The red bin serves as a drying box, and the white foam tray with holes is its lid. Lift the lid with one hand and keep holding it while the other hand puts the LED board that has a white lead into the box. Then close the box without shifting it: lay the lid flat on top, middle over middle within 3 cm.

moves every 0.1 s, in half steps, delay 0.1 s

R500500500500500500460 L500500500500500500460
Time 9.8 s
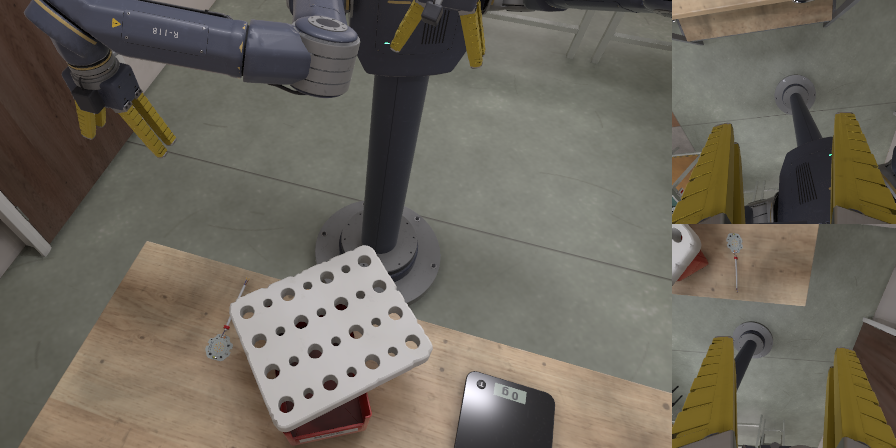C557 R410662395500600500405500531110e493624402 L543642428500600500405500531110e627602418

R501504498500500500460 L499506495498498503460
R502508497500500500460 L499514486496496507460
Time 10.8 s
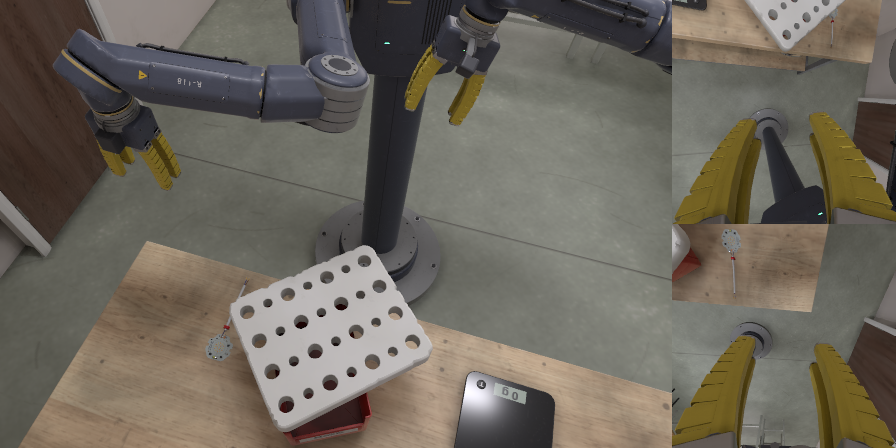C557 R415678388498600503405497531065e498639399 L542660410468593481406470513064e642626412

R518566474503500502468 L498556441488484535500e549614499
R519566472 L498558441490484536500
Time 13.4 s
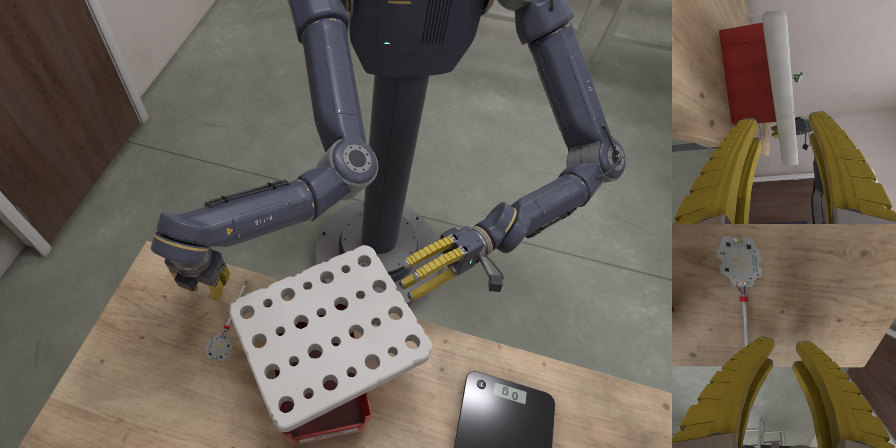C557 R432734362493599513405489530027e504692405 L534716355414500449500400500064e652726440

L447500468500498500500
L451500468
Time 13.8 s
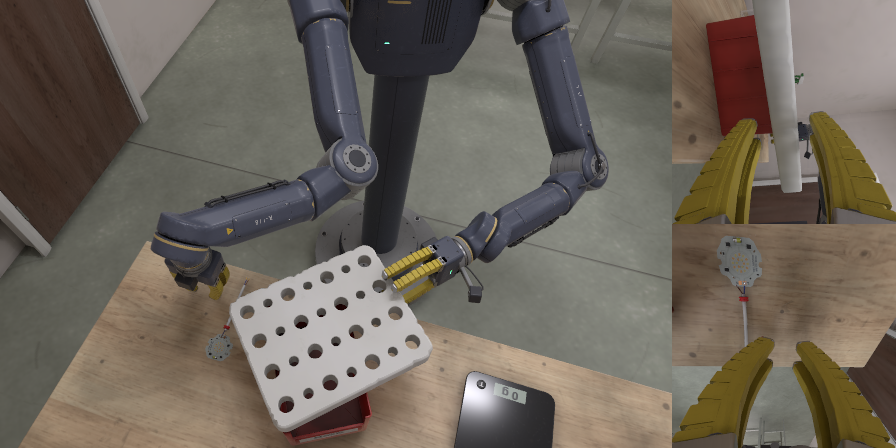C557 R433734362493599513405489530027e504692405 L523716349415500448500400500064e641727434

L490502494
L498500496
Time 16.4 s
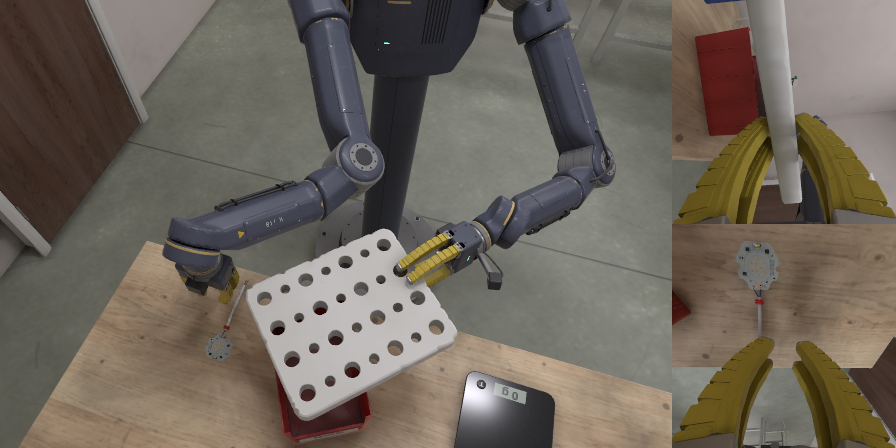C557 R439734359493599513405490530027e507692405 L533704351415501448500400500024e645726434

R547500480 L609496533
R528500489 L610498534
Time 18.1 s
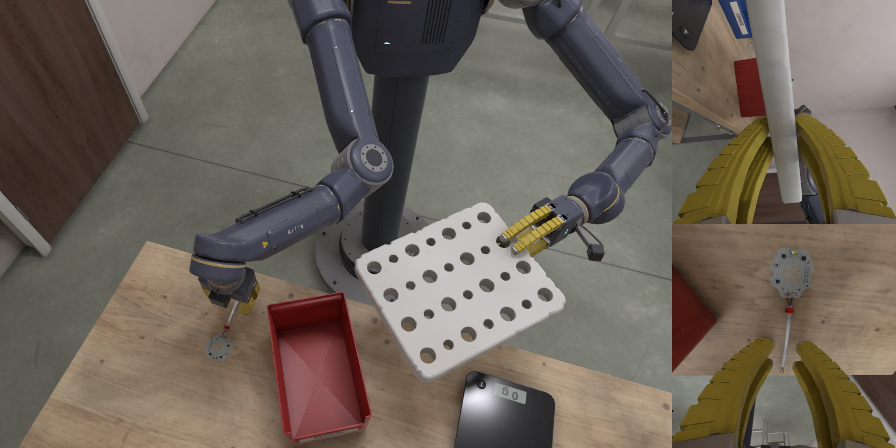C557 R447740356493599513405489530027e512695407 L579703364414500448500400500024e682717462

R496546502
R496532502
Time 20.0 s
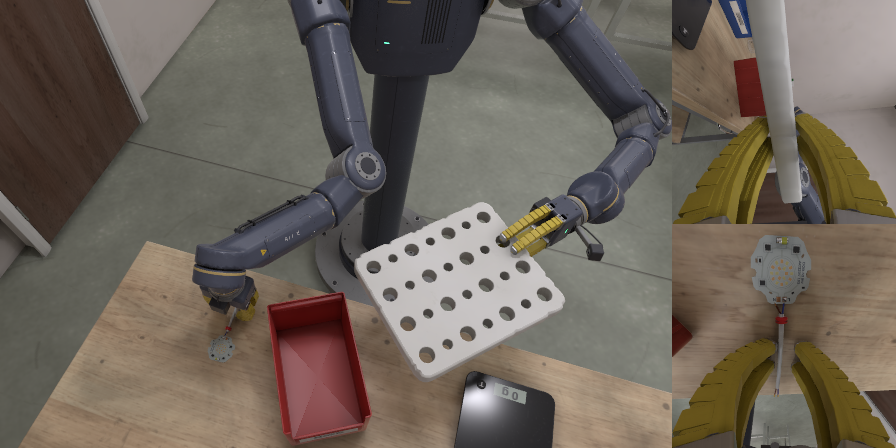C557 R445749356492599512406489531026e509703410 L578703365414500448500400500024e682717462

R509504496502498497500
R507492492501498491500
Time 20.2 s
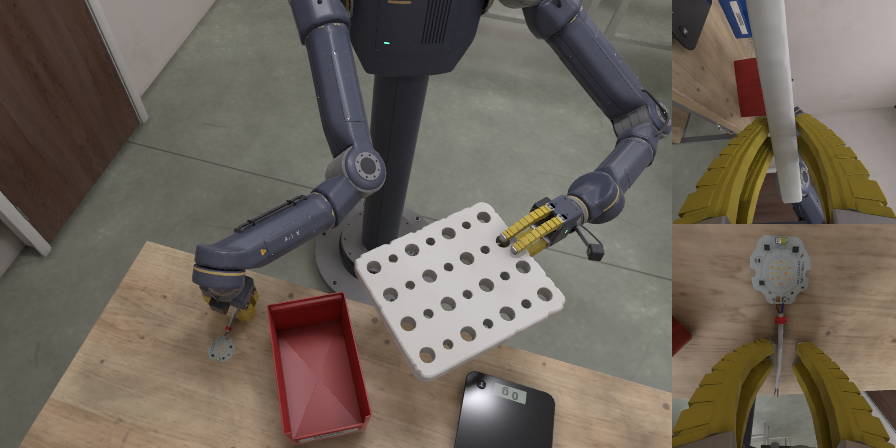C557 R445749356492599512406489531026e509703410 L579703365414500448500400500024e682717462

R502480489500500488500 L501500498
R494470487498500487500
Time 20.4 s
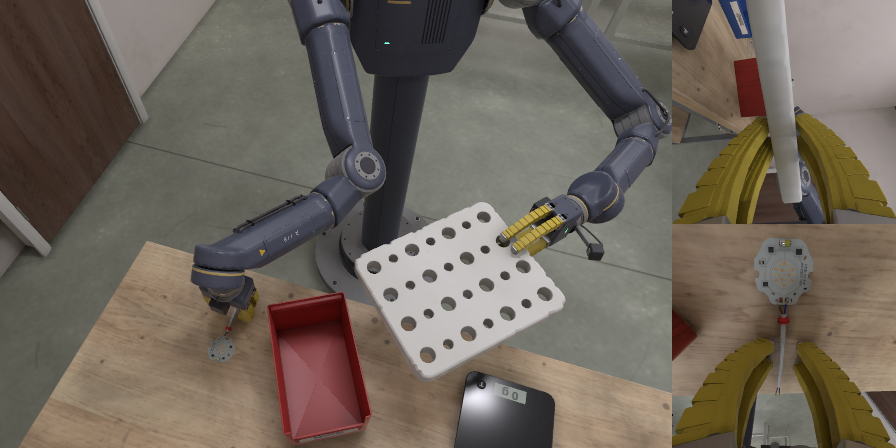C557 R446748355495599512405492531029e509702409 L579703365414500448500400500024e682717462

R493472489497500489500
R497484493498500492500 L500500500
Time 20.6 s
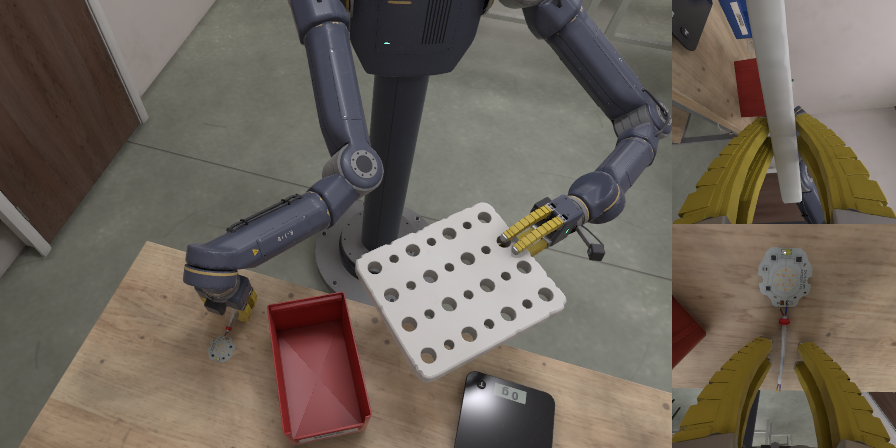C557 R446746354500599512405496531031e507698407 L579703365414500448500400500024e682717462

R498496499
hold
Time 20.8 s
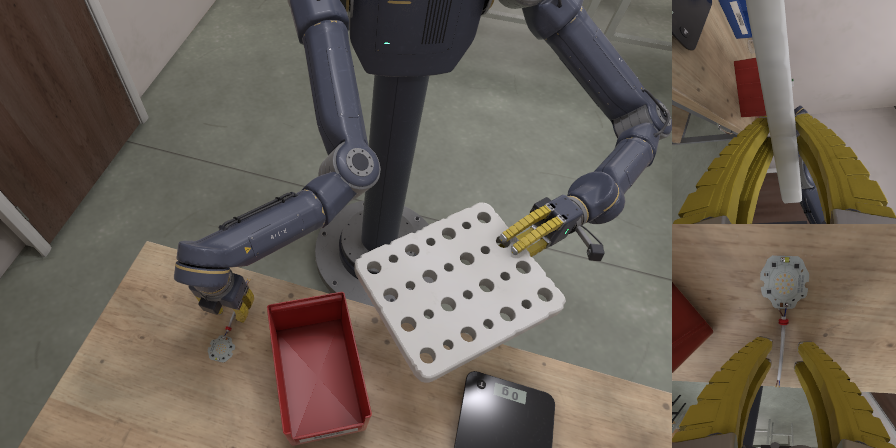C557 R445744353503599511405499531031e505696406 L579703365414500448500400500024e682717462

hold
R502506497
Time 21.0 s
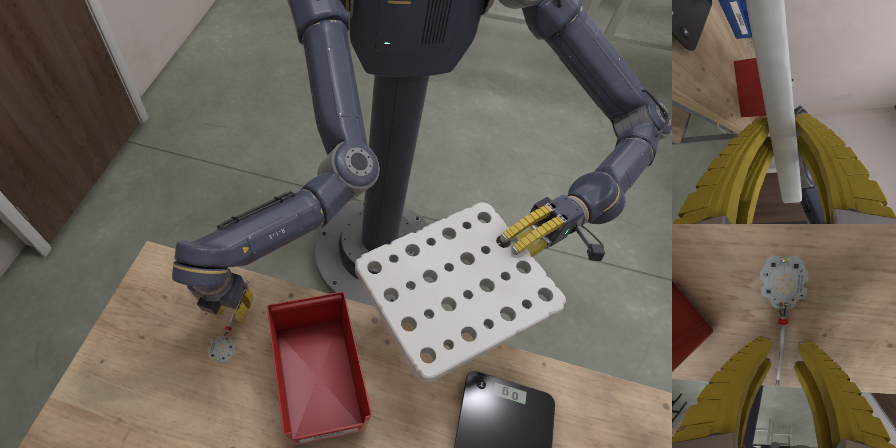C557 R445744353503599511405500531031e505696406 L579703365414500448500400500024e682717462

R504514493
R507524492499498502500
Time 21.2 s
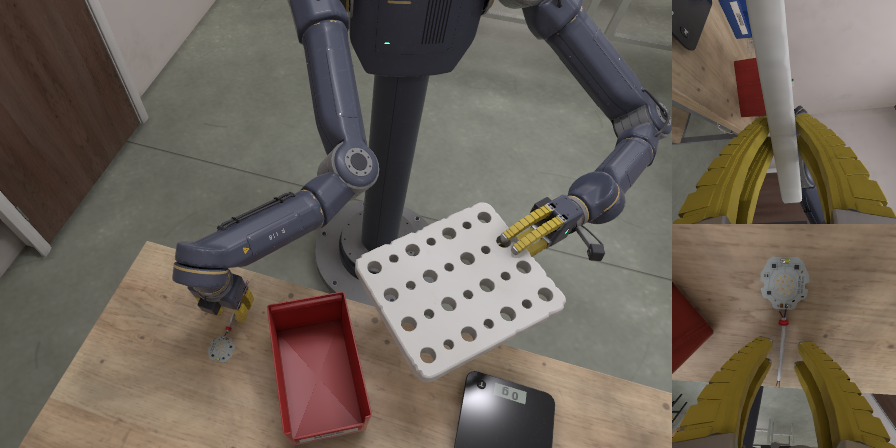C557 R445744353503599511405500531031e505696406 L579703365414500448500400500024e682717462

R507528492497498501500
R505526496
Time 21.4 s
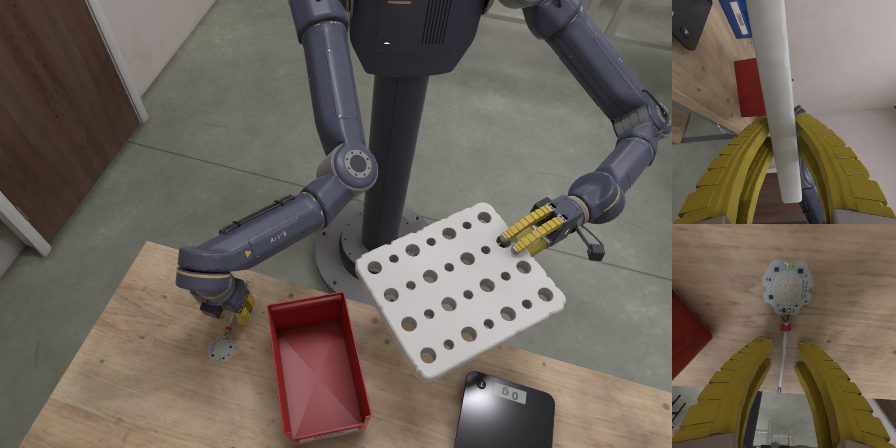C557 R446747352502599511405499530031e505698407 L579703365414500448500400500024e682717462

R501518498498500499482
R501514498
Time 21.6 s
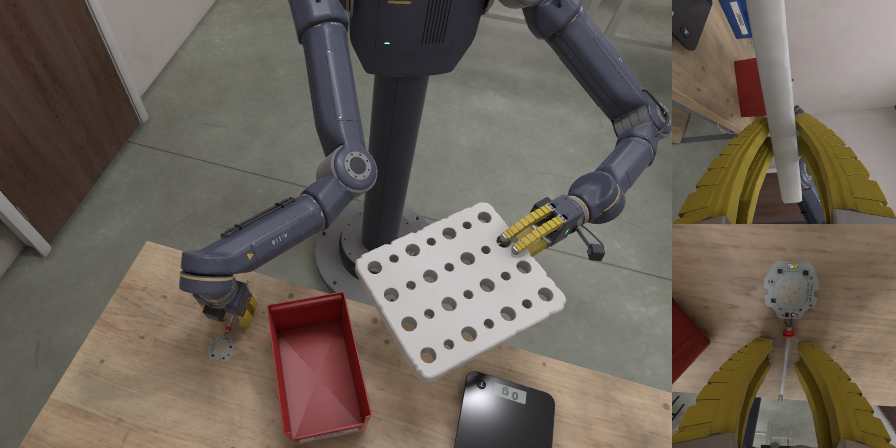C557 R446749352503599510405500530031e504700407 L579703365414500448500400500024e682717462

R501516498500500500490 L498500499
R501516498502500501490
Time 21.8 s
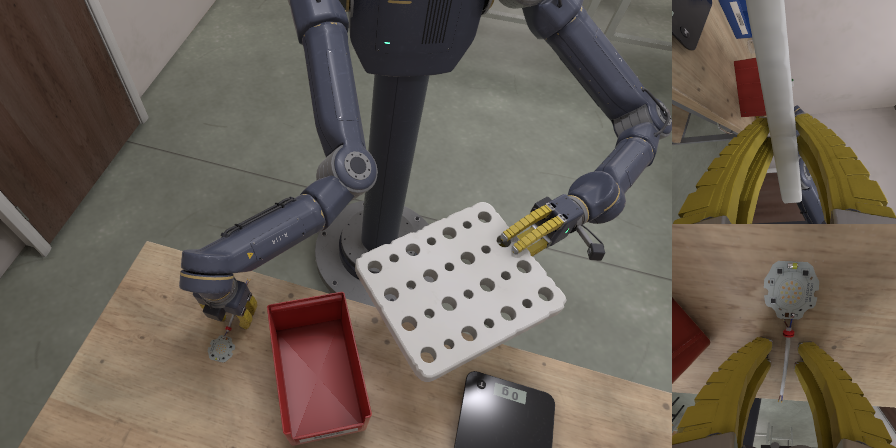C557 R446749352503600509405500530031e504700407 L579703365414500448500400500024e682717462

R500516500503500499490
R500516500501500498475
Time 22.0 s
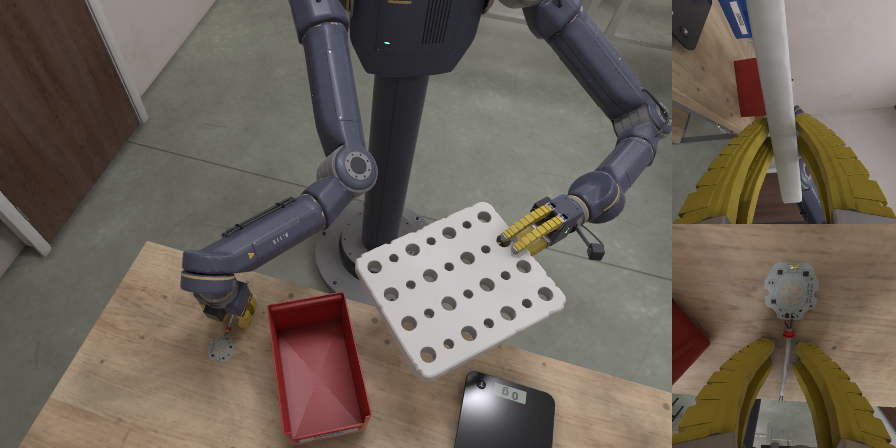C557 R446749352502600509405499530024e504700408 L579703365414500448500400500024e682717462

hold
hold
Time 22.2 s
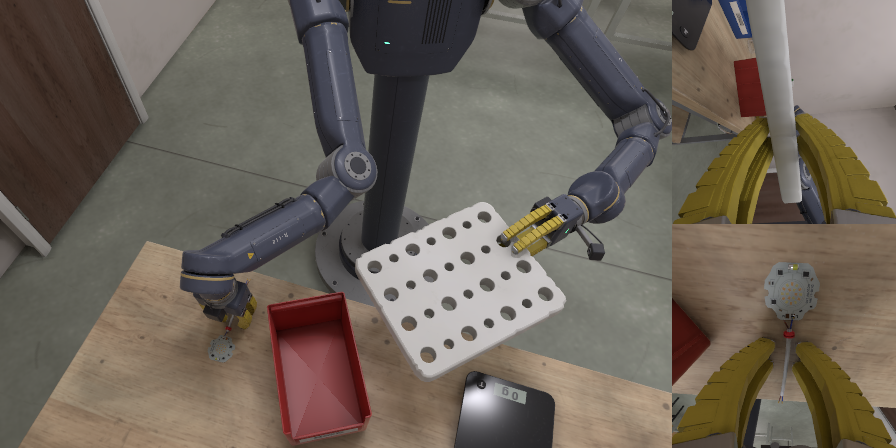C557 R446749351503600509405500530022e504700407 L579703365414500448500400500024e682717462

hold
hold
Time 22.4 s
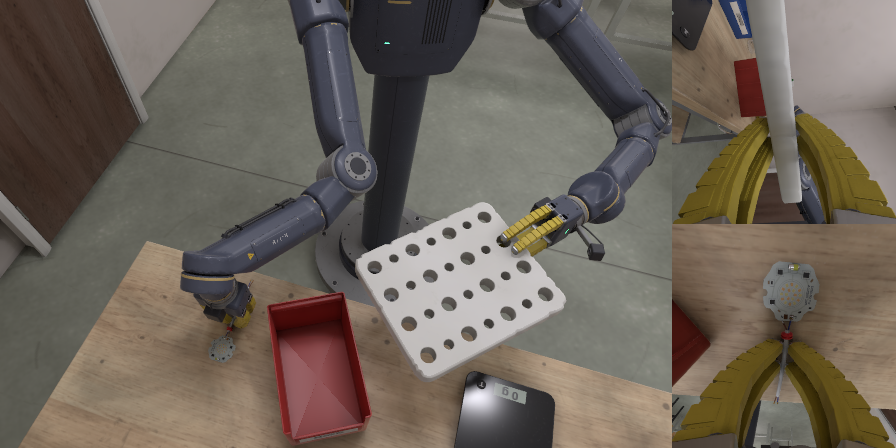C557 R447750351503600509405500530004e504700408 L579703365414500448500400500024e682717462

hold
hold
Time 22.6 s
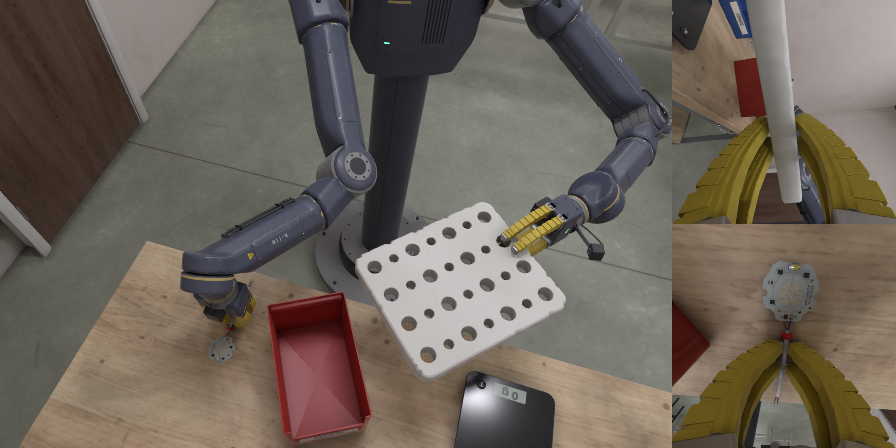C557 R446750351503600509405500530003e504700408 L579703365414500448500400500024e682717462

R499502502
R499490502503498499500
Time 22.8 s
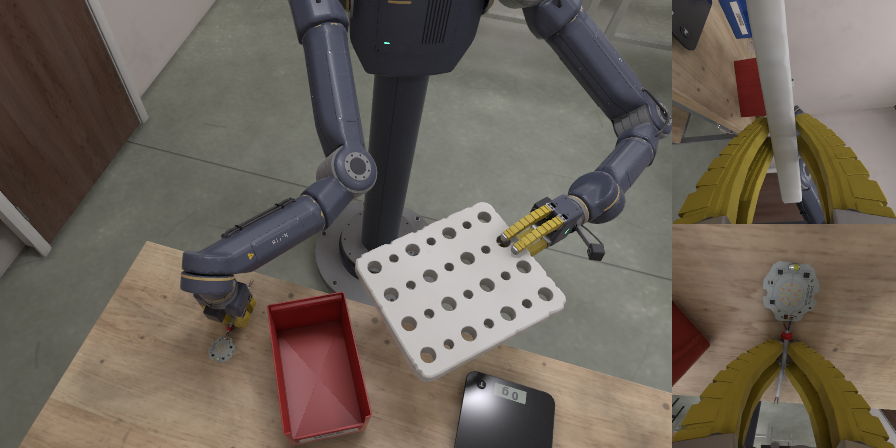C557 R446750351503600509405500530003e504700408 L579703365414500448500400500024e682717462

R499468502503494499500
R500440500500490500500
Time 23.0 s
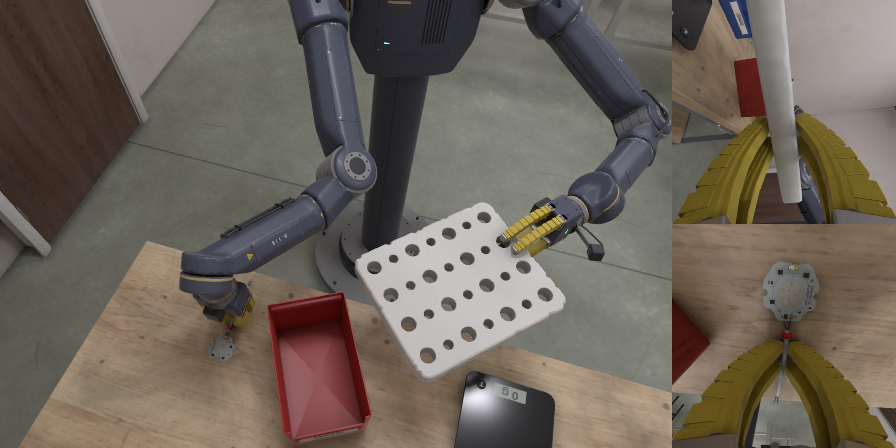C557 R446748352503599510404500529003e504700407 L579703365414500448500400500024e682717462

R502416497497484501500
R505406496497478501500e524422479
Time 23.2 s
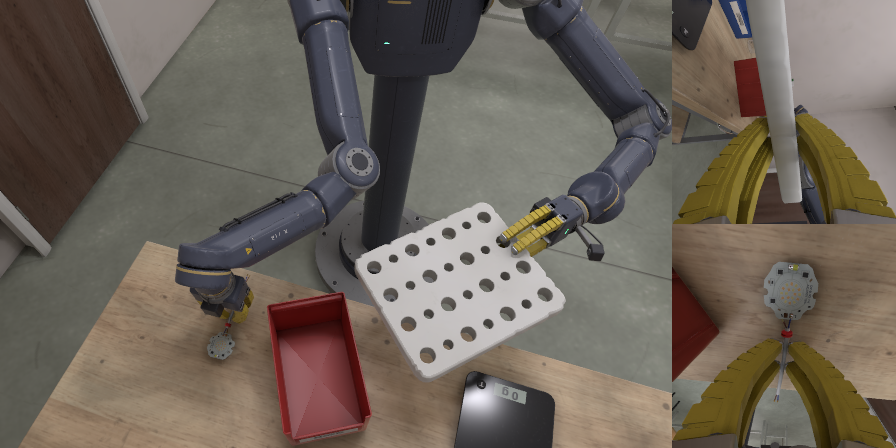C557 R446741351502600509403500525009e505696406 L579703365414500448500400500024e682717462

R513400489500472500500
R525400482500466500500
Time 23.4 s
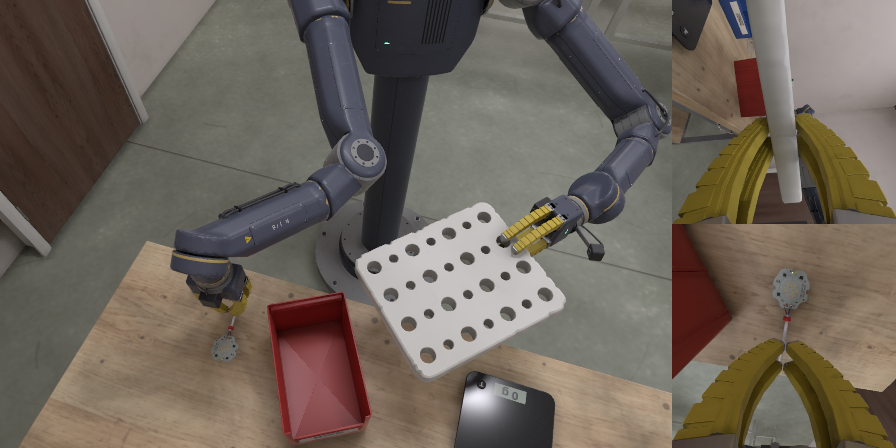C557 R447731351502600508401500517000e508688404 L579703365414500448500400500024e682717462

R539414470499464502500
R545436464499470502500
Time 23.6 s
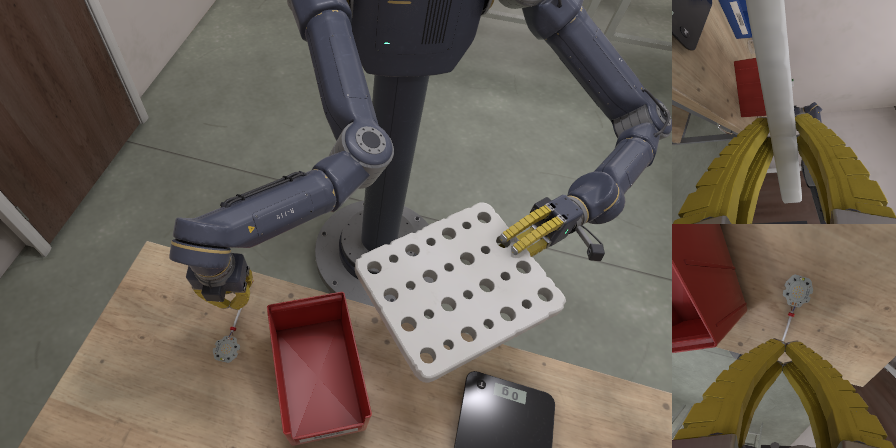C557 R450721349501600508400500504000e511679402 L579703365414500448500400500024e682717462

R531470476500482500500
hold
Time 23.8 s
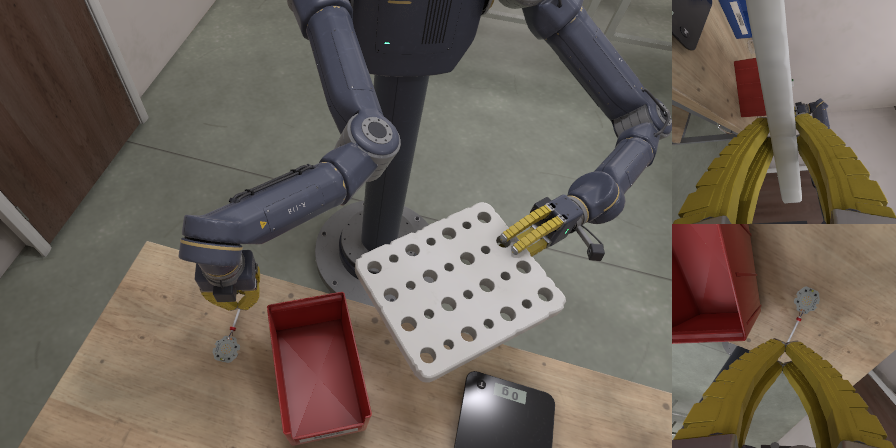C557 R455715345499600507400499494000e513674402 L579703365414500448500400500024e682717462

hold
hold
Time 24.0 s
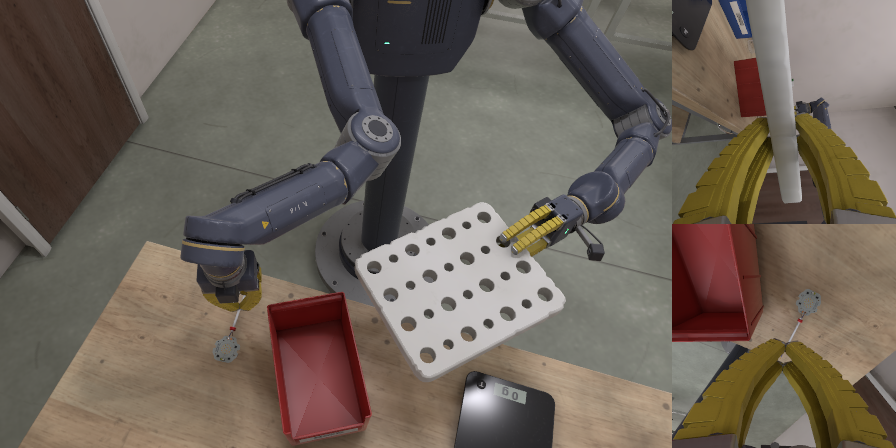C557 R455715345499600508400500493000e513673402 L579703365414500448500400500024e682717462

R500500500 L500500500
R497504505500502500530
R489512514500508500500
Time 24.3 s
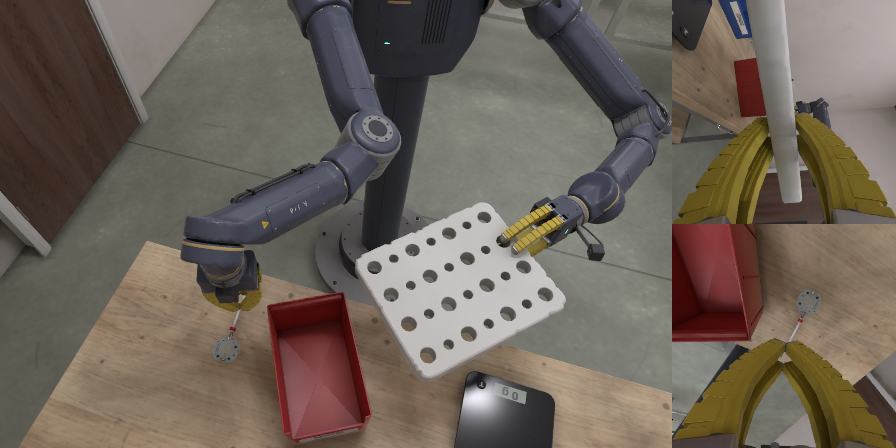C557 R455715345499600507400500493000e513673402 L579703365414500448500400500024e682717462

R483528525503516499500
R479546532503526499500
